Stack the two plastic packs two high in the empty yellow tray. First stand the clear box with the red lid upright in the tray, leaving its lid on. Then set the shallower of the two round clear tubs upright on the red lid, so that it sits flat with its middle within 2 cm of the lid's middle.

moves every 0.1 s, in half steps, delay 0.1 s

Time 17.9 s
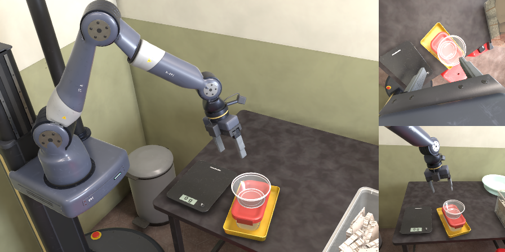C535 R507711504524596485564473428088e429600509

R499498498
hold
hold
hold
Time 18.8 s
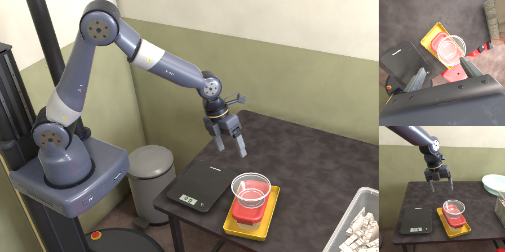C535 R507711504524596485564473428088e429600509

done
